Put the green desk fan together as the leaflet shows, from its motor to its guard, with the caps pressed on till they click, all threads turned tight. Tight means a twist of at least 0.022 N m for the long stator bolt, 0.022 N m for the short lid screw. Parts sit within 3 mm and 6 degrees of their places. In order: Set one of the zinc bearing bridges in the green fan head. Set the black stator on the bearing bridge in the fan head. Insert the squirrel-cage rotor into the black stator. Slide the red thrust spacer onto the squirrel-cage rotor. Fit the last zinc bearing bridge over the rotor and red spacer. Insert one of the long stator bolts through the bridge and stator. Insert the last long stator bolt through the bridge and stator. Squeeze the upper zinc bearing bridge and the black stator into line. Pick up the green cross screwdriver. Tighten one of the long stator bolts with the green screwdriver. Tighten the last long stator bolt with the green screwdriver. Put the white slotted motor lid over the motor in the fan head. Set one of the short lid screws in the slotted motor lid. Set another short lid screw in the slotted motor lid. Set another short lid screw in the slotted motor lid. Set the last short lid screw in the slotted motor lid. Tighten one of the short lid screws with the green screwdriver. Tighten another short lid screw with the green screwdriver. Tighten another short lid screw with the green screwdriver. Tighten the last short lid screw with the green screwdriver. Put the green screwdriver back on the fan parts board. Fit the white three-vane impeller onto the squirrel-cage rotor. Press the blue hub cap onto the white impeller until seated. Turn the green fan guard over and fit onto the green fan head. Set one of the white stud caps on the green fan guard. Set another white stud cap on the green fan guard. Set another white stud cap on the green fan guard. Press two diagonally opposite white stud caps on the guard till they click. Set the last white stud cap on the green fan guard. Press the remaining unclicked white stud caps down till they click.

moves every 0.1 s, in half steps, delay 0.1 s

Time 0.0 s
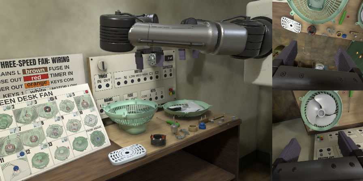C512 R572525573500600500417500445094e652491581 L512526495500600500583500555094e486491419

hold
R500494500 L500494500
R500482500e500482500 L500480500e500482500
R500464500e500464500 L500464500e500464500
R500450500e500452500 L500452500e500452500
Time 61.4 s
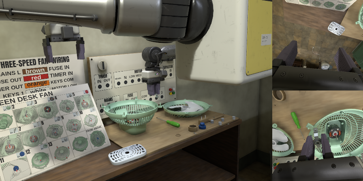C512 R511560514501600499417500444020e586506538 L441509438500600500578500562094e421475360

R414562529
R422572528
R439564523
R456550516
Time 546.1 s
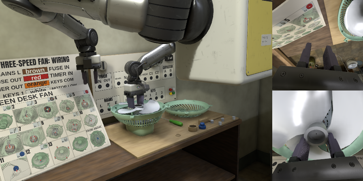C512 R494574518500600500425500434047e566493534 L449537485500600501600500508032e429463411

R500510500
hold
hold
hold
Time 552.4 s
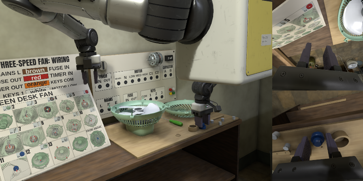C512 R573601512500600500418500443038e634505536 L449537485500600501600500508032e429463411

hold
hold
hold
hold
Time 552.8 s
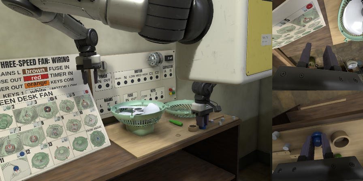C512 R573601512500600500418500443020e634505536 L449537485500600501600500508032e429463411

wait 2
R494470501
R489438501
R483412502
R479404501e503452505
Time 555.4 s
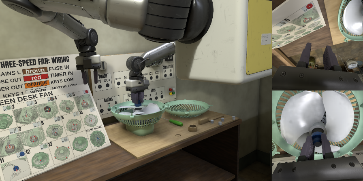C512 R497568515500600500418500443020e571495535 L449537485500600501600500508032e429462411

hold
hold
R501516498502500501500
R501530498
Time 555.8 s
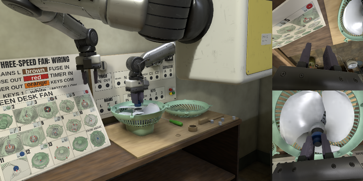C512 R496570515500600500418500443020e571496535 L449537485500600501600500508032e429462411

R501536498
R500528500499500502500
R502516501
R502506501
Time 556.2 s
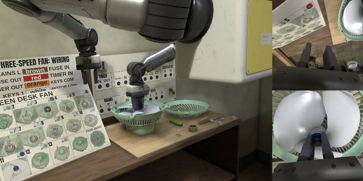C512 R497575515499600500418499443020e571499535 L449537485500600501600500508032e429462411

hold
hold
R500508500
R500518500
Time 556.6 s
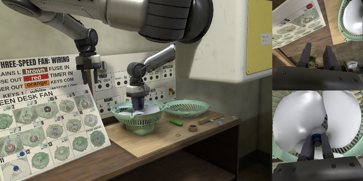C512 R496576515499600500418499443020e571499535 L449537485500600501600500508032e429462411

R501526498
R503532500
hold
hold
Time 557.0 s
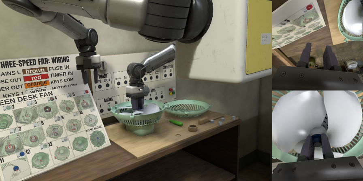C512 R496576515498600500418499443020e570500534 L449537485500600501600500508032e429462411

R505522497
R505514497
R505502497e499492502
R502494497
R501490498
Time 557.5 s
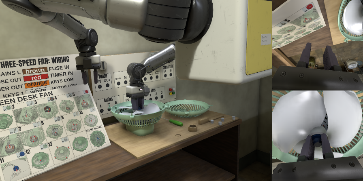C512 R496576515498600500418499443020e570499535 L449537485500600501600500508032e429463410

R501490498
hold
hold
hold
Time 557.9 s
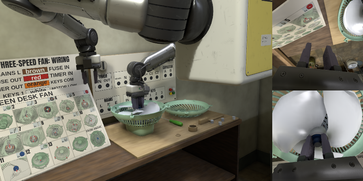C512 R496575515498600500418499443020e570498535 L449537485500600501600500508032e429463410

R501508498
R501514498
R501512498
R501506498500500500511
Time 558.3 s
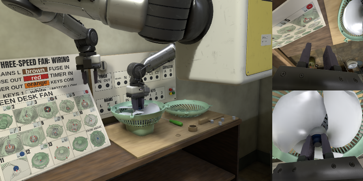C512 R496576515498600500418499443020e570499535 L449537485500600501600500508032e429463411

hold
hold
hold
hold
hold
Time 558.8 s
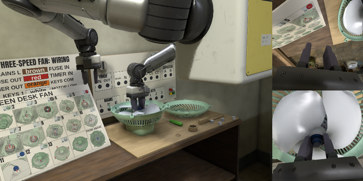C512 R496576515498600500418499443031e570499535 L449537485500600501600500508032e429463411

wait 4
R502500501
R502488501
R500470500
R500458500
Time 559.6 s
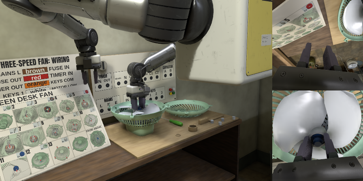C512 R497574515498600500417499444031e571497535 L449537485500600501600500508032e429463411

R500458500
R500472500
R500486500
hold
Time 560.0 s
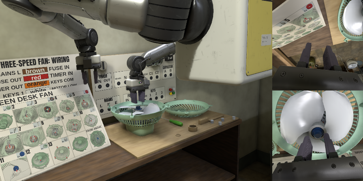C512 R497567515498600500417499444031e572494536 L449537485500600501600500508032e429463411

hold
hold
R518502522504506498500
R538500545508512499500
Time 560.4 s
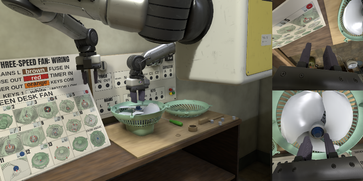C512 R498567516499600501417500445031e573494536 L449537485500600501600500508032e429463411

R555500566510516500500
R561500574512518501500
R563500578512520501500
R565500579513520503500
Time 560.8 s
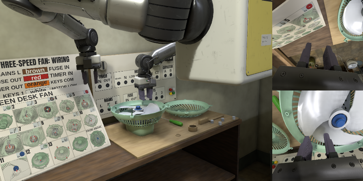C512 R510567531499600509410503456031e585492540 L449537485500600501600500508032e429463411

R566500581513520503500
R566500578513518503500e562488508
R565498579513518503500e559486506
R563498578513520503500
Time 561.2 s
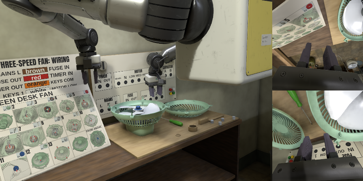C512 R524567547498598519405504469031e599489542 L449537485500600501600500508032e429463410

R558500569512518501500
R546500554509514502500
R525500533506508502500
R508500512
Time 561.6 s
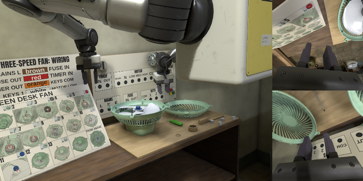C512 R533567559499597525402504479031e608489542 L449537485500600501600500508032e429463410

hold
hold
hold
R498500499499502502500
R496502492496506505500
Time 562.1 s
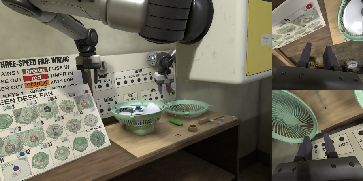C512 R533567559499597525402504480031e608489542 L449537485500600501600500508032e429463411

R494504485490510510500e503500500
R491504475483516515500e508502499
R488502470478524521500e516500500
R484502462473532525500e518504499
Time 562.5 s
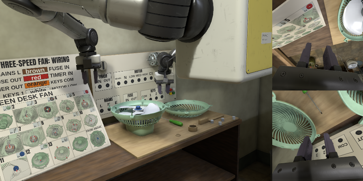C512 R531568555491598515401492491031e610489542 L449537485500600501600500508032e429462411

R480498454468540528500e521506499
R474490449460548532500e525506497
R470484448453554534500e531506496
R468474450447562535500e532510495
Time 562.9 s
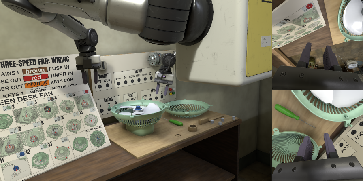C512 R526566544471596494408474529031e615490542 L449537485500600501600500508032e429462410

R467466451441568535500e535510494
R465452457434574535500e538506494
R463442466424578534500e539510493
R466430478417582534500e543508491
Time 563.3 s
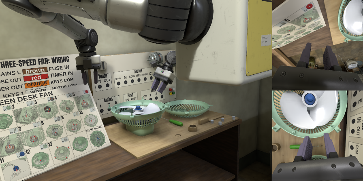C512 R519557535441577476445482581031e623492541 L449537485500600501600500508032e429463410

R471422495411586532500
R477418513405588530500
R488418528398588529500
R500422546392590530500
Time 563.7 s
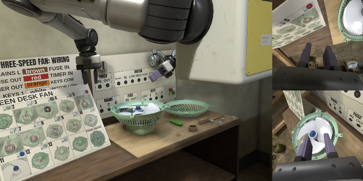C512 R514540537412545482502540592031e632494538 L449537485500600501600500508032e429463411

R514430560388590532500
R530440572387588533500
R545454579386586535500
R559468583387586536500e547502479
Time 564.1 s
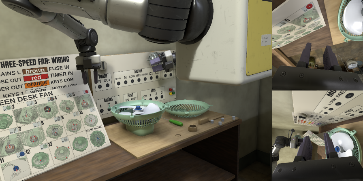C512 R520527551404522517525595520031e642495534 L449537485500600501600500508032e429463410

R572486580390586536500e545496479
R584500574393586538500e543498478
R594516562399586537500e543496478
R602528548405586537500
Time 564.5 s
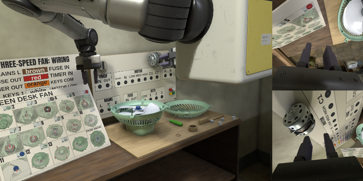C512 R537527567422527556486580442031e651494530 L449537485500600501600500508032e429463411

R606534533414584534500
R608540519421584532500
R606544502429582528500
R601542488436580523500
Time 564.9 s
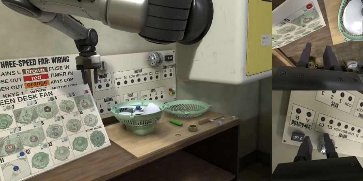C512 R559535571453551572431530434031e660493525 L449537485500600501600500508032e429463410

R597540477442576518500
R590534470450572514500
R584530465459566511500
R574524461464558507500
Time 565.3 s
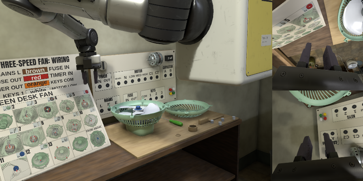C512 R579542565483574566404502473031e665491520 L449537485500600501600500508032e429463410

R564518461469552504500
R554514464476546501500
R546512468480538499500
R537508473486530499500
